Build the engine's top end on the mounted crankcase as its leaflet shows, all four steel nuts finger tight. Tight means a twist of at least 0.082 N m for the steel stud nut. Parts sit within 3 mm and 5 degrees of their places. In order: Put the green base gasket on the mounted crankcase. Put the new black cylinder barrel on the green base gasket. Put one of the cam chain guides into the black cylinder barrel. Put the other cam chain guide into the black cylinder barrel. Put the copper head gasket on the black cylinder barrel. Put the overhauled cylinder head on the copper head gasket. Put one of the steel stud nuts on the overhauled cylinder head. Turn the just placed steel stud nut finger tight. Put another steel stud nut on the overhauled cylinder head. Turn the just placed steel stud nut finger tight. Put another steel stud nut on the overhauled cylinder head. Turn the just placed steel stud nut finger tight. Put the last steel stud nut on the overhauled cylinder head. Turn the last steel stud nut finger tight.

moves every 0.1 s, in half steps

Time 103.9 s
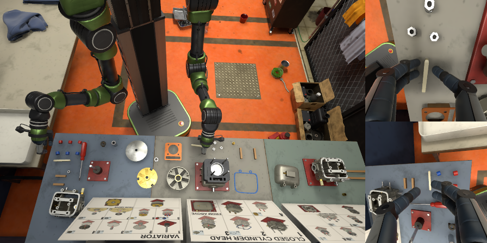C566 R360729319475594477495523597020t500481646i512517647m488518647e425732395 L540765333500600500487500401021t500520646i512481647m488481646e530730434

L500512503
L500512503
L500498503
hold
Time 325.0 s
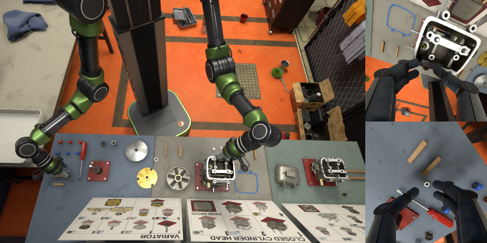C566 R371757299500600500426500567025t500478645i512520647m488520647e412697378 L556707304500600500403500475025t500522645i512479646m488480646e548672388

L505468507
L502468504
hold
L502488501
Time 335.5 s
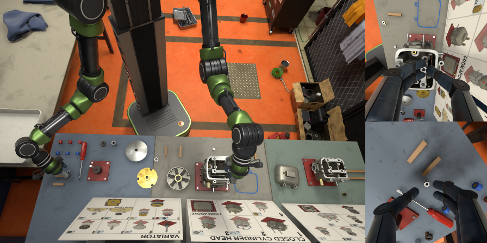C566 R371757299500600500426500567025t500478645i512520647m488520647e412697378 L557706288500600500493500400000t500508645i512491646m488492646e541674387

L503510503
L502506501500500500500
L500498503500500500500
hold
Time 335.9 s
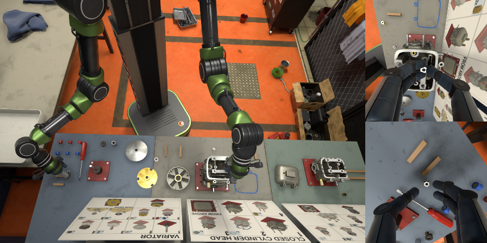C566 R371757299500600500426500567025t500478645i512520647m488520647e412697378 L557706288500600499493499400000t500508645i512491646m488493646e541674388

hold
hold
hold
hold
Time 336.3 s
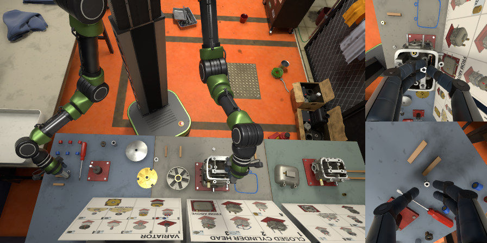C566 R371757299500600500426500567025t500478645i512520647m488520647e412697378 L557706288500600499493499400000t500508645i512491646m488493646e541674388

hold
L500502503
L500504503503502500500
hold
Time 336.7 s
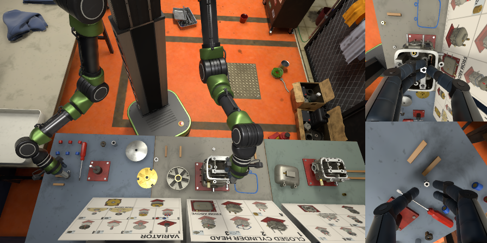C566 R371757299500600500426500567025t500478645i512520647m488520647e412697378 L557706288500600500493500400000t500508645i512491646m488493646e541674388

L499504504
hold
hold
L503496503
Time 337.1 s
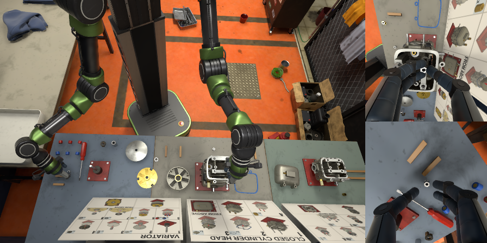C566 R371757299500600500426500567025t500478645i512520647m488520647e412697378 L556707288500600501492501400000t500508645i512492646m488493646e541674387

hold
hold
hold
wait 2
L502494504497536500500
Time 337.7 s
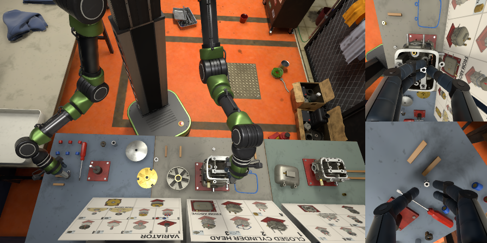C566 R371757299500600500426500567025t500478645i512520647m488520647e413697378 L556706288500600501491501400000t500508645i512492646m488492646e541674387

L501496506497574500500
L501498506499602502500
L499500504499610502500t500494498i500506498m500506498
L501500506500612500500
